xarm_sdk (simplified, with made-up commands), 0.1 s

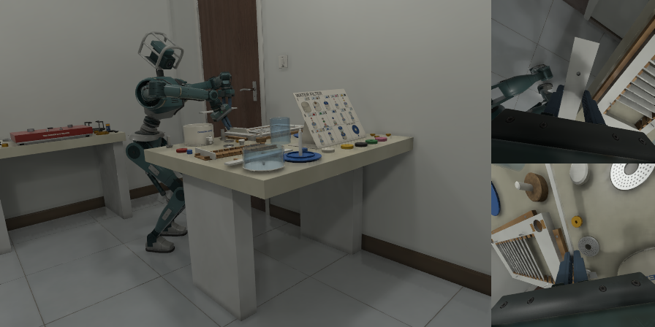R 500 -217 827, 35 32 -88, -60 -64 -48, 5. L 400 201 912, 0 0 -100, 91 -42 0, 35. Base. Camera 943 -2128 1055, -18 96 -22, 98 17 -6
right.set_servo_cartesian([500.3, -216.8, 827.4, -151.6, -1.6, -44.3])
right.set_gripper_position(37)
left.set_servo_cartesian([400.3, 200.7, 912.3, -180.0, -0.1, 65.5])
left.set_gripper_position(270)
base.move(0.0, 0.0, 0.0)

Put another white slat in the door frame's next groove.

right.set_servo_cartesian([505.9, -161.0, 828.9, -146.5, -1.7, -43.9])
right.set_gripper_position(0)
left.set_servo_cartesian([400.4, 200.7, 912.7, -180.0, 0.1, 65.5])
left.set_gripper_position(0)
base.move(0.1, 0.1, 0.0)
